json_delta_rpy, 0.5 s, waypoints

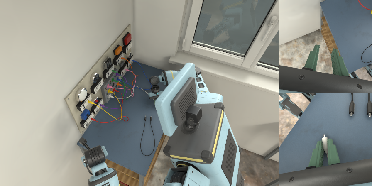R 400 -277 16, -43 55 -71, 78 62 1, 11. L 527 339 311, 35 -23 -91, -56 -83 0, 28. Base. Camera 177 586 1279, 25 -57 -78, -91 -42 1

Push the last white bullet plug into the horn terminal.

{"right": {"position": {"x": 36.3, "y": 1.7, "z": 60.1}, "rotation": {"roll": 0.3, "pitch": 0.2, "yaw": -16.0}, "grip": 0.00}, "left": {"position": {"x": 0.1, "y": 0.2, "z": -0.1}}, "base": {"forward": -0.1, "left": 0.0, "turn_left": 0.0}}
